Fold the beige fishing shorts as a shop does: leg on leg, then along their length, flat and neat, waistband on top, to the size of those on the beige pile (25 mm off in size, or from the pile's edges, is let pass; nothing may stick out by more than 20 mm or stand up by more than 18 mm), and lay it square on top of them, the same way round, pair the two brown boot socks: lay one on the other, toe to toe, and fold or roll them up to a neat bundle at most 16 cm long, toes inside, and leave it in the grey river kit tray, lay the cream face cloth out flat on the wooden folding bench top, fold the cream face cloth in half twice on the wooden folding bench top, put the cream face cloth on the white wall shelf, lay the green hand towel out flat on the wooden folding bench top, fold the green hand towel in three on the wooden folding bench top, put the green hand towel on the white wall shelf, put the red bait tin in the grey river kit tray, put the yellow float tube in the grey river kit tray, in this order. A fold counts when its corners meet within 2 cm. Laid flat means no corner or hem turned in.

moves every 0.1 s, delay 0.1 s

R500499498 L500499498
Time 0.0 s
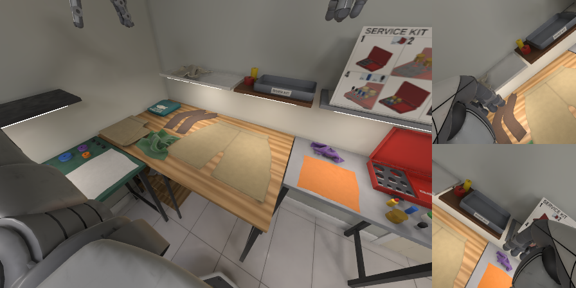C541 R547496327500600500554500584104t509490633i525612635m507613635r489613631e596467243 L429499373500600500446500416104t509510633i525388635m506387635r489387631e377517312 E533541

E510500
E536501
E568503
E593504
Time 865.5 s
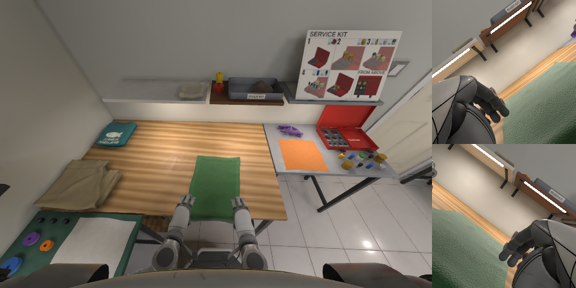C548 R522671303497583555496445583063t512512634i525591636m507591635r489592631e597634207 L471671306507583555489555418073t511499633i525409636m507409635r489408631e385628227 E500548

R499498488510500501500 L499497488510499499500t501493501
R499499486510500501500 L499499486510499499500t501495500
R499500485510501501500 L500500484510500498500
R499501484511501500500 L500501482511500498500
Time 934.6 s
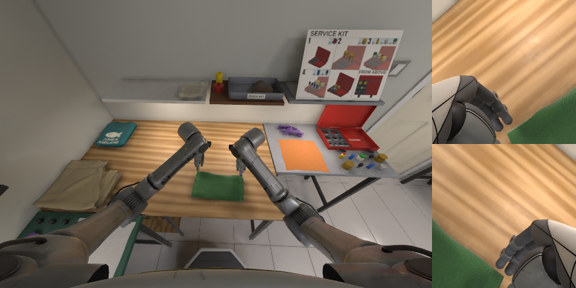C548 R532662349495586450503550587031t515527634i525574635m506574635r489574632e575634280 L477662357497587450487450414030t515473634i525426635m506426635r489426631e423626292 E500548

hold
R500499499
hold
R500498498 L500498498
hold
L500499499
hold
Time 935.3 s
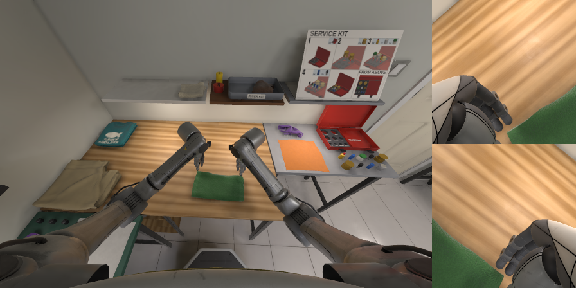C548 R532661349495586450503550586031t515527634i525574635m506574635r489574632e575634280 L477661357496587450487450414030t515473634i525426635m506426635r489426631e423626292 E500548

hold
R504498497502500501500 L496498497502501499500e492499498
R509497495505499503500 L490497495504501497500
R515496492507499504500 L484496492506500494500
R519496489509499505500 L479496491508500493500
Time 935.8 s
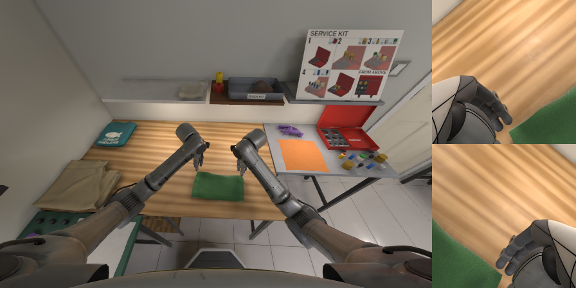C548 R533661348494588453501547588031t515527634i525574635m506574635r489574632e577635277 L476661356498588453486453413030t515473634i525426635m506426635r489426631e420627290 E500548

R521497488510499506500 L478497490508501493500
R521498489510499507500 L478497490508501492500
R521498489509499506500 L478498490509501492500
R520499489509498506500 L478498491509501492500
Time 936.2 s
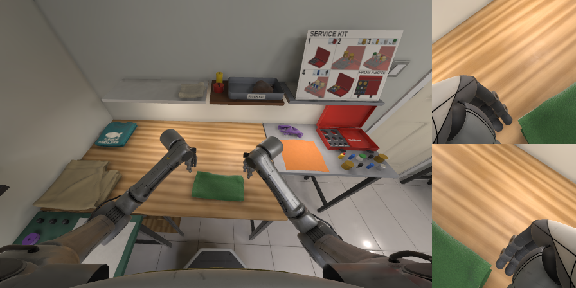C548 R542660345487593466496534594031t515527634i525574635m506574635r489574632e585638265 L467660353507593463480465408030t515473634i525426635m506426635r489426631e410630280 E500548

R520499488510498506500 L479499490508501492500
R520499488510499507500 L479500490508501492500
R519500488509498507500 L479501490508502492500
R519501488509497508500 L479502490507503491500
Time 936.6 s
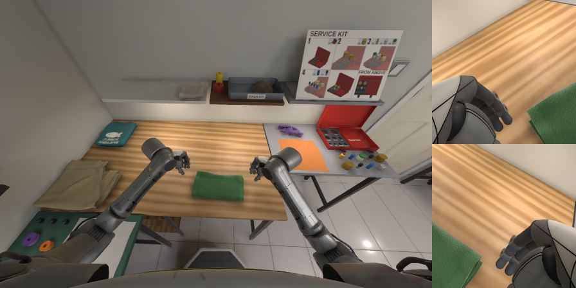C548 R550660341479595479491520598031t515527634i525574635m506574635r489574632e593639251 L458660350517595475475480405030t515473634i525426635m506426635r489426631e401632266 E500548

R519503488508496509500 L479503490507504490500
R519505488508496509500 L479504490507504490500
R519506489508496509500 L479506490507504490500
R519507488508496509500 L480507490506504490500
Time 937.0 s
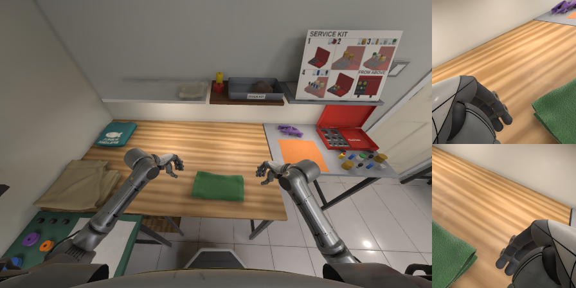C548 R557661337468594489484506599031t515527634i525574635m506574635r489574632e599638237 L450661347529594484468494405030t515473634i525426635m506426635r489426631e392632253 E500548

R519509488508496509500 L480509490506504490500
R518510488508496509500 L480510490507504490500
R517511488508496509500 L480511490507504490500
R516511488508496508500 L481511490506504490500
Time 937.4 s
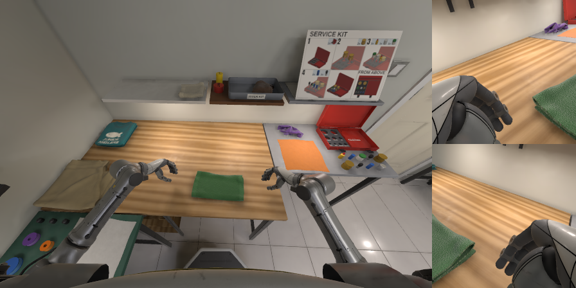C548 R565665333457590497478492597031t515527634i525574635m506574635r489574632e605634224 L442665344542590491462508408030t515473634i525426635m506426635r489426631e385629242 E500548

R514510490507497507500 L484510492505503492500
R510507493505498505500 L489507495504502494500
R506504496503499503500 L494503497
R502501498
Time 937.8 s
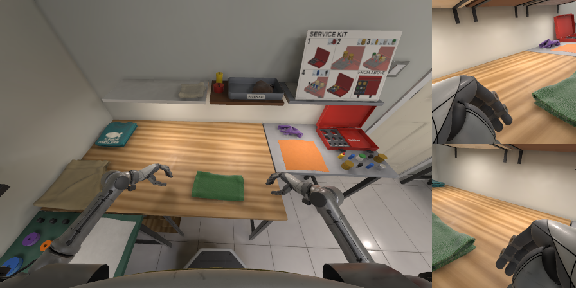C548 R570669330448585504474480595030t515527634i525574635m506574635r489574632e610630217 L435669341553585496460521411030t515473634i525426635m506426635r489426631e381626236 E500548

hold
hold
R494497501498501498500t500498500i500502500m500502500r500502500 L506497500499499502500t500502500i500498500m500498500r500497500
R488495503496502495500t499495500i500505500m500506500r500505500 L513495501497498505500t499505500i500494500m500494500r500494500
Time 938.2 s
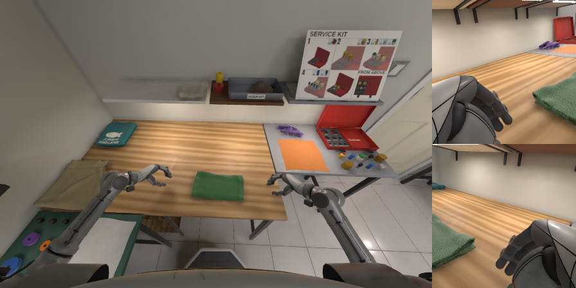C548 R570669329447585505474479594030t515527634i525574635m506574635r489574632e610630217 L435669341553585496460520411030t515473634i525426635m506426635r489426631e381626236 E500548

R482492506494504492500t499493500i500507500m500507500r500507500 L520493503496496508500t499507500i500493500m500493500r500493500
R478491508493506490500 L525491504495494510500
R476490508493506490500 L526490503494494511500
R476490507493506490500 L525490503494494512500
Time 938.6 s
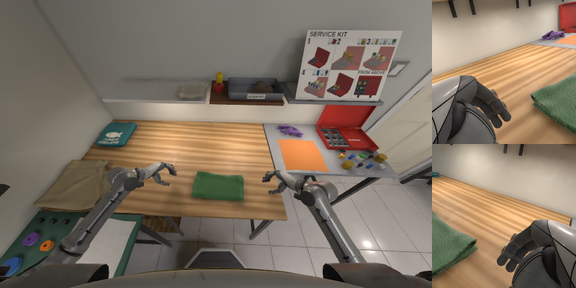C548 R564667332456590500478489597043t514521634i525581635m507580635r489581632e604634221 L442667342544590493463511408043t514479634i525419635m506419635r489419631e385629238 E500548

R477491507493506489500 L525491503495493512500
R478493506493506489500 L524492503495493512500
R478493505492506489500 L523493502494494512500
R478494504492506489500 L522494501494494511500
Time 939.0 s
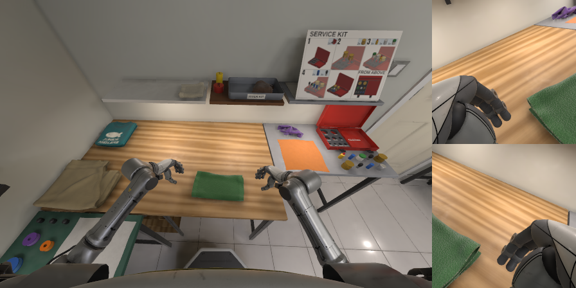C548 R555663335470595494487502599045t514520634i525581635m507581635r489582632e595640231 L452664343529595489472498404045t514480634i525419635m506419635r489418631e395635246 E500548

R479495504492505489500 L521495500494494511500
R481496503493505490500 L520496500494494512500
R482497502494505490500 L519497500495494511500
R483498501496505491500 L517497499498495510500
